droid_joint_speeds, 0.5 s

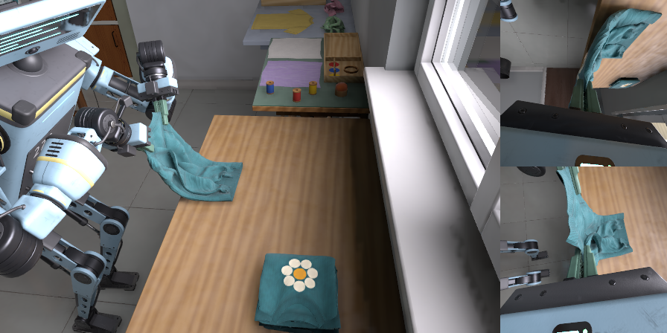R joints 111 46 -66 127 88 -69 -14, 443 -62 188, 18 60 -78, 97 1 23, 4. L joints 78 15 -21 128 -112 113 -23, 445 66 193, 20 -61 -77, 97 1 25, 4. Torso joints 323. Base. Camera 883 -862 798, -15 76 -63, 99 15 -6

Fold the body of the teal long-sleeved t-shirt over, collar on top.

[0.06, -0.05, 0.02, -0.04, 0.10, -0.06, 0.04, 0.98, 0.13, 0.12, -0.07, -0.04, 0.19, -0.07, 0.12, 0.98, -0.001, 0.000, 0.000, 0.000]
